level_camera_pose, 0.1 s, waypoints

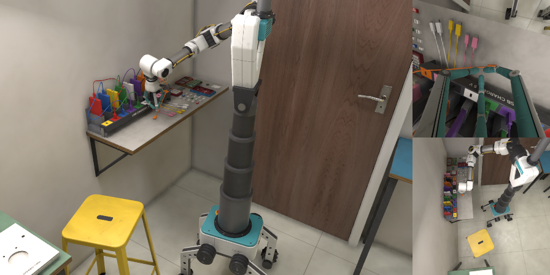R -235 860 1702, 3 95 32, -71 25 -66, 13, tips 0 -13 199, 11 6 200, -11 7 200. Base. Camera 1737, 2 52 85, 100 -4 0
R441715675503595532429525434013t500500500i500500500m500500500 B500500500

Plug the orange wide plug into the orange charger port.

R441716677506599513402508480014
